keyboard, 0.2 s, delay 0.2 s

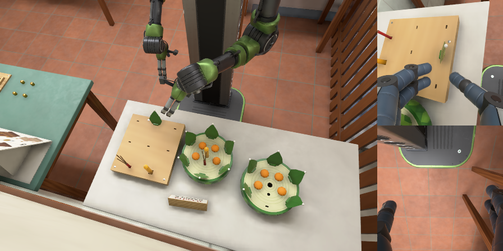R -210 971 822, 0 100 1, -16 1 -99, 126, tips 0 -75 146, 12 74 147, -12 74 147. L -152 780 448, -55 81 -21, 15 34 93, 26, tips 0 22 145, 12 -21 146, -12 -21 147. Base. Camera 1713, -8 90 43, 100 9 0

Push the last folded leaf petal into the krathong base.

L> a1 f1
